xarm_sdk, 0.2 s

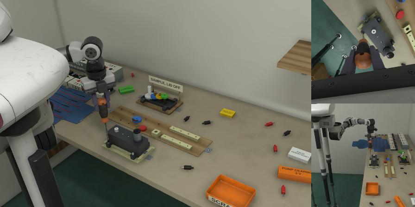R 586 45 201, -1 -1 -100, 84 -55 0, 31. Camera -229 -677 892, 72 44 -55, 49 -87 -6
arm.set_servo_cartesian([585.5, 44.8, 200.6, -179.9, 0.5, 57.0])
arm.set_gripper_position(240)

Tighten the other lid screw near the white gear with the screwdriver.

arm.set_servo_cartesian([585.5, 45.8, 196.6, -179.9, 0.5, 25.5])
arm.set_gripper_position(173)
